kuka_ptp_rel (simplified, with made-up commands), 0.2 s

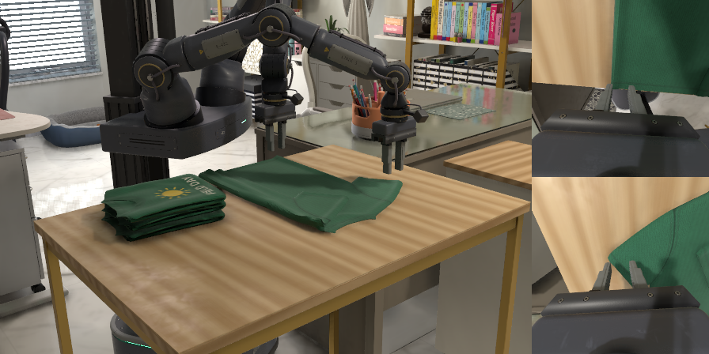R joints -11 76 -17 40 -5 66 39, 670 -129 47, 1 0 -100, -50 -87 0, 33. L joints -35 53 5 116 -41 30 47, 318 -28 47, 0 0 -100, -50 -87 0, 28. Torso joints 543. Base. Camera 958 -1603 531, -37 87 -32, 92 38 -3

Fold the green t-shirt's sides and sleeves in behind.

R: PTP_REL {A1 0.16, A2 0.33, A3 0.01, A4 -0.18, A5 0.00, A6 -0.19, A7 -0.05}
L: PTP_REL {A1 0.14, A2 0.58, A3 -0.04, A4 0.03, A5 -0.81, A6 -0.47, A7 0.71}
SET_torso({t1 -0.9})
